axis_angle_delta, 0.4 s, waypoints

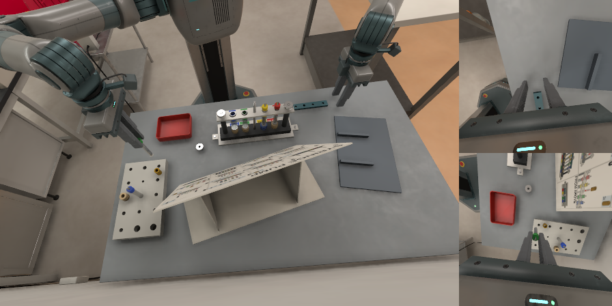R 601 -360 176, 0 1 -100, 97 -25 0, 16. L 591 329 27, 0 0 -100, 97 -25 0, 42. Camera 992 -162 659, -47 6 -88, 32 94 -10

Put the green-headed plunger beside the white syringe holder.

right position: 0.1 -5.2 -4.5; rotation: -0.96 -0.27 -0.08 0.4; gripper: 0.0
left position: 0.0 0.0 0.0
